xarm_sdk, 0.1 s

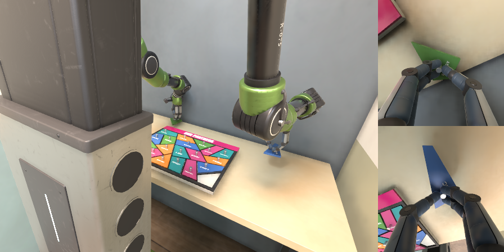R 521 -320 894, 0 1 -100, -31 -95 0, 0, tips 0 -9 145, 12 8 147, -12 8 147. L 672 262 841, 0 0 -100, 58 82 0, 0, tips 0 9 146, 12 -8 147, -12 -9 147. Base. Camera -284 -296 1267, 83 40 -40, 46 -88 8
right.set_servo_cartesian([521.1, -320.1, 894.0, -179.8, 0.3, -17.8])
right.set_gripper_position(0)
right.move_thumb(0.0, -9.1, 145.3)
right.move_index(11.5, 7.7, 146.6)
right.move_middle(-11.5, 8.3, 147.2)
left.set_servo_cartesian([672.2, 261.9, 840.6, 179.9, 0.1, 144.8])
left.set_gripper_position(3)
left.move_thumb(0.0, 9.2, 145.9)
left.move_index(11.5, -7.7, 147.0)
left.move_middle(-11.5, -8.9, 147.0)
base.move(0.0, 0.0, 0.0)

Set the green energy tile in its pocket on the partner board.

right.set_servo_cartesian([521.0, -320.0, 894.1, -179.8, 0.3, -17.8])
right.move_thumb(0.0, -5.5, 143.9)
right.move_index(11.5, 5.2, 145.5)
right.move_middle(-11.5, 5.0, 146.1)
left.set_servo_cartesian([671.2, 260.9, 854.5, 180.0, 0.1, 144.8])
left.set_gripper_position(0)
left.move_thumb(0.0, 6.1, 144.8)
left.move_index(11.5, -5.3, 146.3)
left.move_middle(-11.5, -5.8, 146.0)
base.move(0.1, 0.0, 0.0)
